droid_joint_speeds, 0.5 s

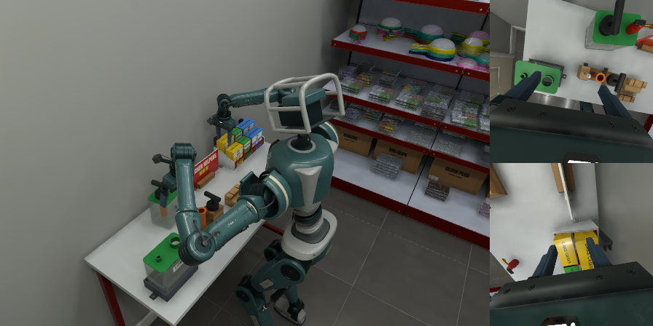R joints 104 36 -106 83 -78 84 134, 533 -203 180, 0 0 -100, 100 0 0, 56. L joints 153 87 -117 128 -75 106 -137, 324 361 323, 26 1 -97, 1 -100 0, 110. Torso joints 404. Base. Camera -382 1009 1170, 43 -67 -60, -83 -56 3

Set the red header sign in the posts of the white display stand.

[-0.03, -0.37, 0.01, -0.02, 0.03, -0.07, 0.34, 0.49, 0.00, -0.01, 0.00, -0.01, 0.01, 0.00, 0.00, 0.00, -0.003, 0.000, 0.000, 0.000]
